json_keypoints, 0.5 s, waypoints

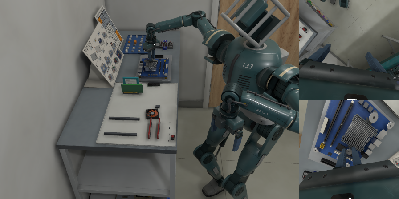R 195 -675 942, 0 0 -100, 98 17 0, 18. L 413 262 1115, 0 0 -100, 0 100 0, 110. Base. Camera 1015 811 1916, -37 -70 -62, -87 50 -4
{"right": {"points": [195.5, -674.0, 1062.1, 176.9, -677.8, 942.2, 213.9, -671.3, 942.1]}, "left": {"points": [413.1, 262.4, 1234.7, 413.0, 327.4, 1114.7, 413.0, 197.4, 1114.7]}, "base": [0.0, 0.0, 0.000]}

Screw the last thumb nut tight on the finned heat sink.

{"right": {"points": [195.3, -673.7, 1062.2, 187.7, -661.7, 942.1, 203.0, -687.5, 942.3]}, "base": [0.1, 0.1, 0.000]}
